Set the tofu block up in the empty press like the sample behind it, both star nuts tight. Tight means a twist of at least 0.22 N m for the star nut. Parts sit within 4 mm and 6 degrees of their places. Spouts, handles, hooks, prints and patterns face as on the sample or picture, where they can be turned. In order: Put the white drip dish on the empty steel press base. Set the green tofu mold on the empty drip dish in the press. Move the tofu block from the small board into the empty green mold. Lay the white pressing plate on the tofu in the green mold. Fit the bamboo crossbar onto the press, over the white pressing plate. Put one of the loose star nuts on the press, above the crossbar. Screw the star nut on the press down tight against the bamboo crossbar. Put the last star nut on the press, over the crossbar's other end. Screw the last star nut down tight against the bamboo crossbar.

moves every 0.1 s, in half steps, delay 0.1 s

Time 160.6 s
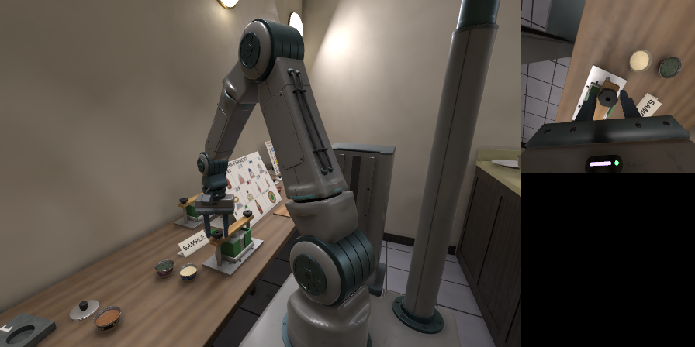C516 R464600422500600501400500498043e503480373

R500498500500506500500
R500500500500538500500
R500500500500574500500
R500500500500598500500
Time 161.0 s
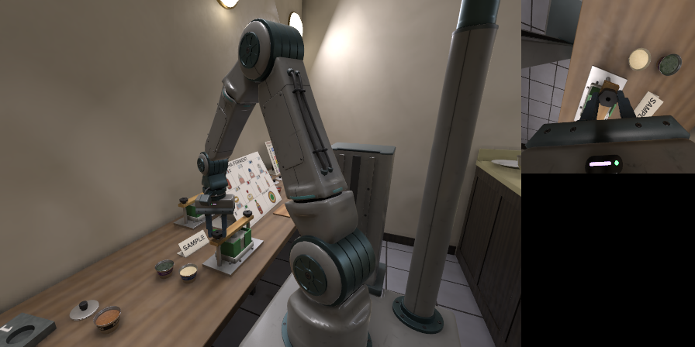C516 R464600422500600501401500516032e502480372

R500500500500610500500
R500500500500614500500
R500500500500614500500
R500500500500614500500e489502491
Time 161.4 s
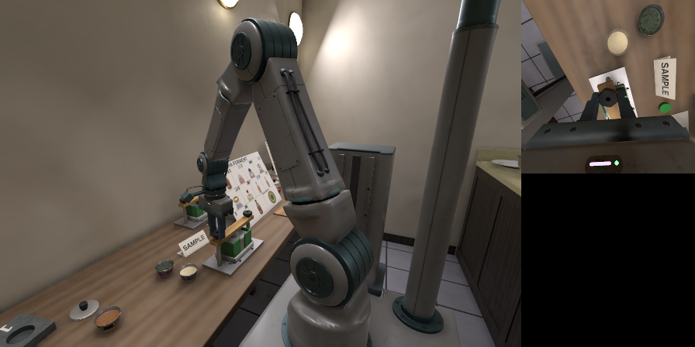C516 R464600422500600501441499581032e498480369

R500500500502614500500
R500500500502616500500
R500500500502616500500
R500500500500614500500
